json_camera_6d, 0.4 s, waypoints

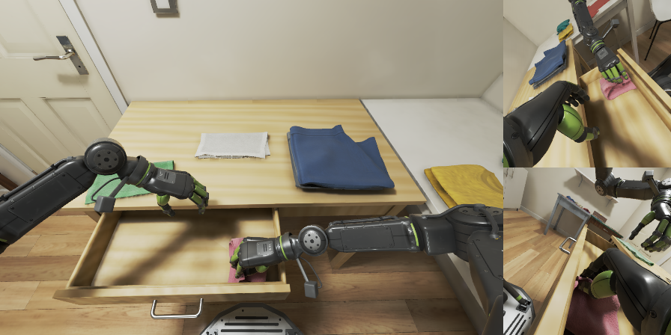R -29 284 560, -42 69 59, -91 -29 -30, 4, tips 15 34 125, 22 53 126, 1 53 127, -13 49 122, -28 50 109. L -169 112 539, 5 71 71, -99 13 -6, 60, tips 15 -9 124, 21 -84 125, 4 -85 125, -13 -85 122, -28 -87 109. Base. Head 0 49. Camera 1346, 0 -66 -75
{"right": {"position": [-0.029, 0.284, 0.560], "rotation": [0.036, 0.663, -0.748, -0.909, -0.290, -0.300], "gripper": 0.004, "thumb": [0.015, 0.034, 0.125], "index": [0.022, 0.053, 0.126], "middle": [0.001, 0.053, 0.127], "ring": [-0.013, 0.049, 0.122], "little": [-0.028, 0.050, 0.109]}, "left": {"position": [-0.169, 0.112, 0.539], "rotation": [0.131, 0.697, -0.706, -0.990, 0.126, -0.060], "gripper": 0.060, "thumb": [0.015, -0.009, 0.124], "index": [0.021, -0.084, 0.125], "middle": [0.004, -0.085, 0.125], "ring": [-0.013, -0.085, 0.122], "little": [-0.028, -0.087, 0.109]}, "base": [0.000, 0.000, 0.000], "head": [0.001, 0.852]}

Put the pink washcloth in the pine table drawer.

{"right": {"position": [-0.029, 0.283, 0.560], "rotation": [0.036, 0.663, -0.748, -0.908, -0.291, -0.301], "gripper": 0.055, "thumb": [0.015, 0.009, 0.124], "index": [0.021, 0.082, 0.125], "middle": [0.004, 0.080, 0.125], "ring": [-0.013, 0.082, 0.122], "little": [-0.028, 0.083, 0.109]}, "left": {"position": [-0.169, 0.112, 0.538], "rotation": [0.131, 0.697, -0.705, -0.990, 0.126, -0.059], "gripper": 0.060, "thumb": [0.015, -0.009, 0.124], "index": [0.021, -0.084, 0.125], "middle": [0.004, -0.085, 0.125], "ring": [-0.013, -0.085, 0.122], "little": [-0.028, -0.087, 0.109]}, "base": [0.000, 0.000, 0.000], "head": [0.000, 0.852]}
